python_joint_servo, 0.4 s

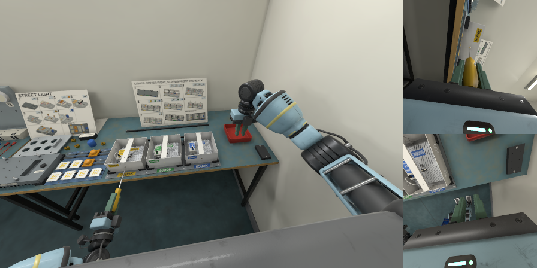R joints 75 29 -49 75 61 -109 33, 558 -258 218, 0 1 -100, 0 -100 -1, 20. L joints 46 57 -104 102 -68 -78 47, 408 321 45, 100 -1 0, 0 3 100, 25. Torso joints 506. Base. Head -8 42. Camera 112 -12 638, 74 -10 -67, -14 -99 0
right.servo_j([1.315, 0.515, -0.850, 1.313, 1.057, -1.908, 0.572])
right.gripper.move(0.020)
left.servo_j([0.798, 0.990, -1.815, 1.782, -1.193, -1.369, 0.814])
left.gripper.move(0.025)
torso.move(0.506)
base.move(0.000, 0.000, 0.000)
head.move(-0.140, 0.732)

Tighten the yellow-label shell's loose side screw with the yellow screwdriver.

right.servo_j([1.314, 0.514, -0.851, 1.311, 1.056, -1.906, 0.571])
left.servo_j([0.733, 0.998, -1.729, 1.780, -1.218, -1.330, 1.712])
left.gripper.move(0.000)
head.move(-0.141, 0.730)
